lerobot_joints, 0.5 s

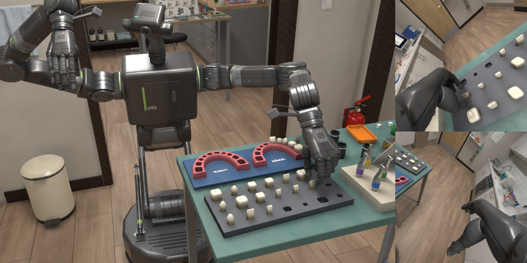R joints 153 58 -81 109 -75 107 -126, 379 -256 286, 0 0 -100, 100 0 0, 96, tips 15 -12 123, 21 106 124, 4 106 125, -13 107 122, -28 104 102. L joints 117 49 -96 70 78 -67 32, 684 369 56, 0 1 -100, -99 -15 0, 16, tips 15 -25 124, 15 -68 126, 6 -44 74, -10 -40 66, -21 -39 60. Torso joints 158. Base. Camera 1396 -35 617, -87 12 -47, 15 99 -4
{"right_j1.pos": 153.4, "right_j2.pos": 58.4, "right_j3.pos": -81.2, "right_j4.pos": 109.4, "right_j5.pos": -75.0, "right_j6.pos": 107.3, "right_j7.pos": -126.0, "right_grip.pos": 100, "right_thumb_x.pos": 14.9, "right_thumb_y.pos": -12.1, "right_thumb_z.pos": 123.1, "right_index_x.pos": 21.1, "right_index_y.pos": 105.7, "right_index_z.pos": 124.2, "right_middle_x.pos": 3.9, "right_middle_y.pos": 106.3, "right_middle_z.pos": 125.3, "right_ring_x.pos": -12.5, "right_ring_y.pos": 106.7, "right_ring_z.pos": 121.6, "right_little_x.pos": -28.2, "right_little_y.pos": 104.4, "right_little_z.pos": 102.2, "left_j1.pos": 116.7, "left_j2.pos": 48.7, "left_j3.pos": -95.7, "left_j4.pos": 69.7, "left_j5.pos": 78.3, "left_j6.pos": -66.9, "left_j7.pos": 32.0, "left_grip.pos": 16, "left_thumb_x.pos": 14.9, "left_thumb_y.pos": -25.2, "left_thumb_z.pos": 124.4, "left_index_x.pos": 15.2, "left_index_y.pos": -68.0, "left_index_z.pos": 125.7, "left_middle_x.pos": 6.4, "left_middle_y.pos": -43.8, "left_middle_z.pos": 74.1, "left_ring_x.pos": -9.9, "left_ring_y.pos": -40.3, "left_ring_z.pos": 66.3, "left_little_x.pos": -21.5, "left_little_y.pos": -38.6, "left_little_z.pos": 59.7, "t1.pos": 157.7, "forward.pos": 0.0, "left.pos": 0.0, "turn_left.pos": 0.0}

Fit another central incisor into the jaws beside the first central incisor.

{"right_j1.pos": 153.5, "right_j2.pos": 58.3, "right_j3.pos": -81.2, "right_j4.pos": 109.4, "right_j5.pos": -74.9, "right_j6.pos": 107.3, "right_j7.pos": -126.0, "right_grip.pos": 100, "right_thumb_x.pos": 14.9, "right_thumb_y.pos": -12.0, "right_thumb_z.pos": 123.1, "right_index_x.pos": 21.1, "right_index_y.pos": 105.6, "right_index_z.pos": 124.3, "right_middle_x.pos": 3.9, "right_middle_y.pos": 106.3, "right_middle_z.pos": 125.3, "right_ring_x.pos": -12.6, "right_ring_y.pos": 106.7, "right_ring_z.pos": 121.6, "right_little_x.pos": -28.2, "right_little_y.pos": 104.3, "right_little_z.pos": 102.2, "left_j1.pos": 114.8, "left_j2.pos": 49.6, "left_j3.pos": -95.6, "left_j4.pos": 71.1, "left_j5.pos": 77.2, "left_j6.pos": -64.9, "left_j7.pos": 33.3, "left_grip.pos": 2, "left_thumb_x.pos": 15.1, "left_thumb_y.pos": -33.8, "left_thumb_z.pos": 124.4, "left_index_x.pos": 16.4, "left_index_y.pos": -56.4, "left_index_z.pos": 125.8, "left_middle_x.pos": 6.3, "left_middle_y.pos": -43.9, "left_middle_z.pos": 74.4, "left_ring_x.pos": -9.9, "left_ring_y.pos": -40.3, "left_ring_z.pos": 65.6, "left_little_x.pos": -21.1, "left_little_y.pos": -39.1, "left_little_z.pos": 59.3, "t1.pos": 157.6, "forward.pos": 0.0, "left.pos": 0.2, "turn_left.pos": 0.0}
